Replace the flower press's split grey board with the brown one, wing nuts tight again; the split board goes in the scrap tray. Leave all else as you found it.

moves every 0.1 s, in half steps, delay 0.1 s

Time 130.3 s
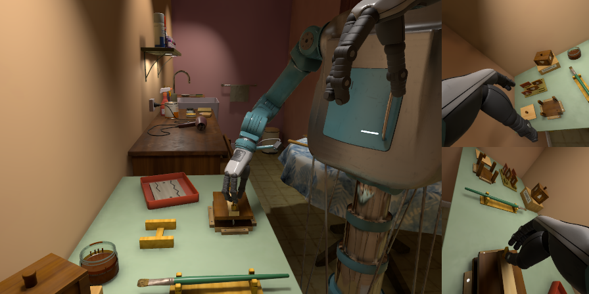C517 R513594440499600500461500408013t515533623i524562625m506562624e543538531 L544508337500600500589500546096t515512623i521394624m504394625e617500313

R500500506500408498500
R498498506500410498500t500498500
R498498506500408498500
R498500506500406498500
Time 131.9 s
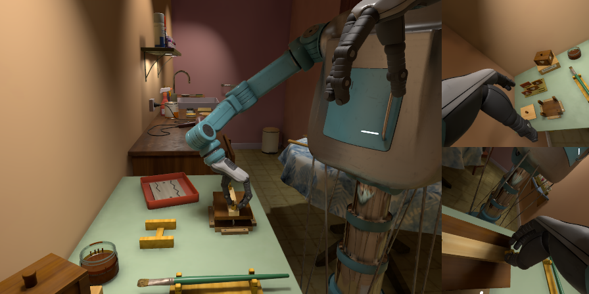C517 R513600442501600500591499458019t515530624i523564625m506564625e520529507 L544508336500600500589500546096t515512623i521394624m504394625e617500313

R502500500500550500500
R502500498500550500500
R502500498500550500500
R504500498500552500500
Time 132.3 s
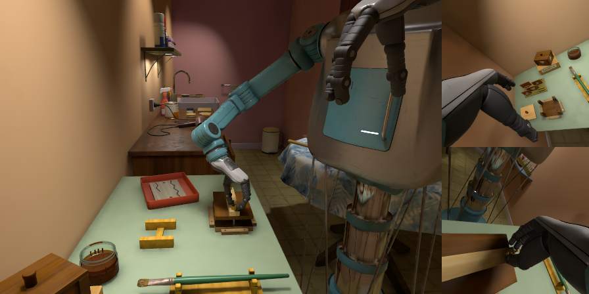C517 R513600441500600500570500428021t513528624i523564625m506564625e524530516 L544508336500600500589500546096t515512623i521394624m504394625e617500313

R504500500500552500500t502502500
R502500498500552500500t504503500
R502500498500552500500t505504500
R502500498498550500500t506504500m500498499
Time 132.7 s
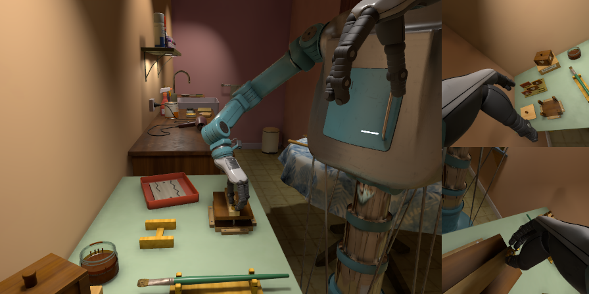C517 R513600441500600501538500407022t511527624i523564625m507565626e528530524 L544508336500600500589500546096t515512623i521394624m504394625e617500313

R502500498498534500500t507505500
hold
R502500500500504500500t508506499m499497499
Rt509506499
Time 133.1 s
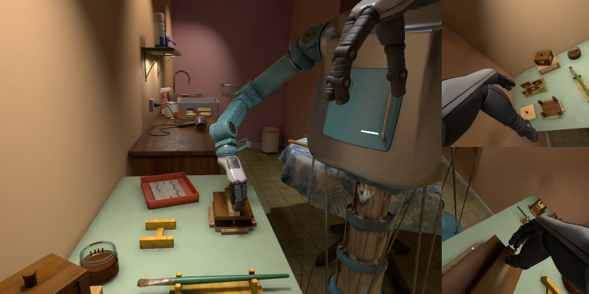C517 R513600441500600500523500403022t511528625i523564625m507566626e530529527 L544508337500600500589500546096t515512623i521394624m504394625e617500313

Rt510507499m499496499
R500500500500498500500t510505499i500502500m499498499
R500500500500480500500t510498499i500508500m499504498
R500502502500458500500t510493499i500510500m499509498
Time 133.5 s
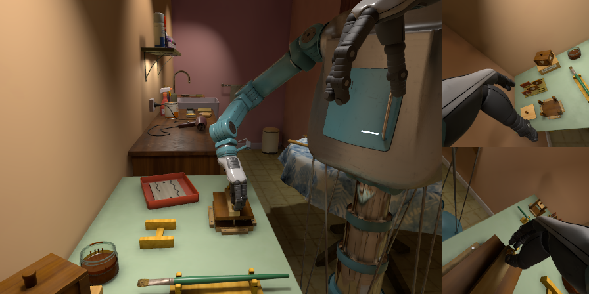C517 R513600441500600500529500404023t514528624i523566625m506566625e529529526 L544508337500600500589500546096t515512623i521394624m504394625e617500313

R500500502500450500500t509492499m499509499
R502500502500454500500t505493499m500507500
R500500502500470500500t497496500m500502501
R498500500t493498501m501500501
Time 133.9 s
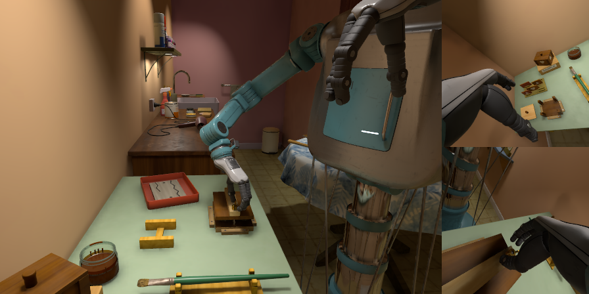C517 R514600441500600499557499418040t522520623i523574625m506575624e526530520 L544508336500600500589500546096t515512623i521394624m504394625e617500313

hold
hold
R500478500
R500456500t499497500i500504500m500503500e487476513
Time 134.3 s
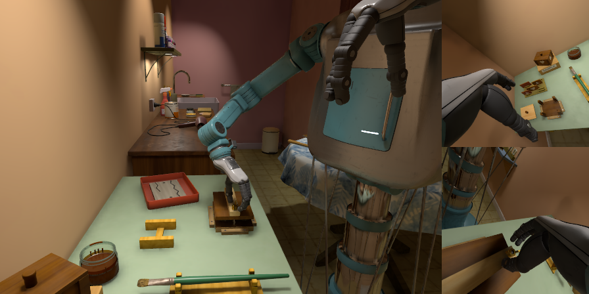C517 R513598441500600499558499418040t516519625i523574625m507575625e526529520 L544508337500600500589500546096t515512623i521394624m504394625e617500313

R502444502t499492500i500509500m500508500
R508440504t499491500i500510500m500509500
R516434509t500493500
R523432513
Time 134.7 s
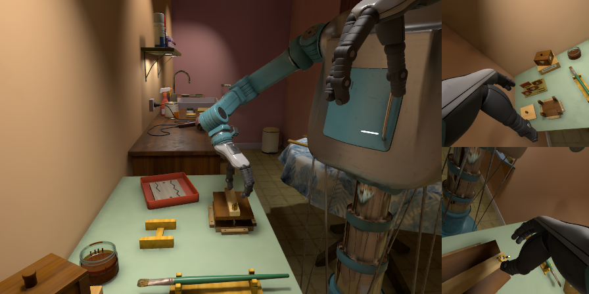C517 R515585442500600500558500418057t515511625i523583625m507583625e523523525 L544508336500600500589500546096t515512623i521394624m504394625e617500313

R527438515
R527452513
R516472507
hold
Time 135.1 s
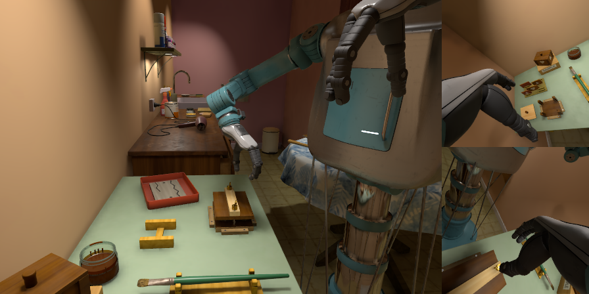C517 R520575445500600499558500418059t515510625i523584625m507584625e524518530 L544508337500600500589500546096t515512623i521394624m504394625e617500313

R500500500
hold
hold
hold
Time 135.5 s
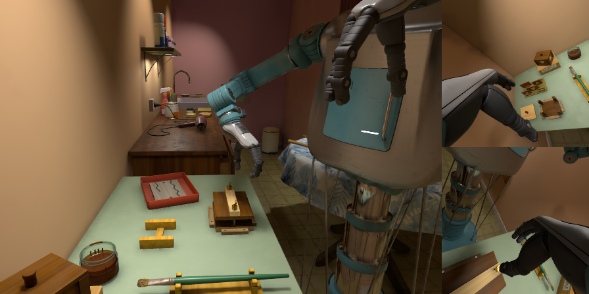C517 R520575445500600500558499418059t515510625i523584625m507584625e524518530 L544508336500600500589500546096t515512623i521394624m504394625e617500313

hold
hold
hold
hold
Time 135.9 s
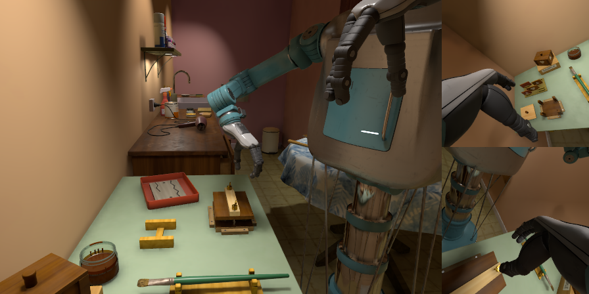C517 R520575445500600500558499418059t515510625i523584625m507584625e524518530 L544508336500600500589500546096t515512623i521394624m504394625e617500313

done
